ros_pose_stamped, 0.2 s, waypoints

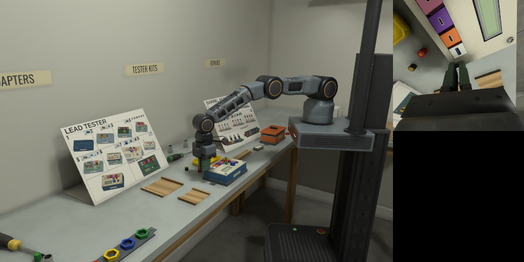R 573 354 60, -3 -1 -100, -72 70 2, 7. Base. Camera 429 1469 540, 15 -95 -28, -99 -16 -1
pose: {position: {x: 0.5731, y: 0.3540, z: 0.0598}, orientation: {x: 0.390, y: -0.921, z: -0.003, w: 0.015}}
gripper: {position: 0.0075}
base: {forward: 0.0000, left: 0.0000, turn_left: 0.000}

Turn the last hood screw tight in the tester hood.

pose: {position: {x: 0.5767, y: 0.3478, z: 0.0596}, orientation: {x: 0.147, y: -0.989, z: 0.001, w: 0.015}}
gripper: {position: 0.0175}
base: {forward: 0.0002, left: 0.0000, turn_left: 0.000}
